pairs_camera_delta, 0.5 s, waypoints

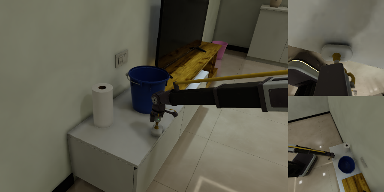R 69 178 1245, -6 87 49, -11 -50 86, 0. Camera 793, 6 -87 -49

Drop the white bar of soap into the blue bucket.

position x=+5 y=-179 z=-74 rotation rx=+0.5 ry=-0.3 rz=+3.3
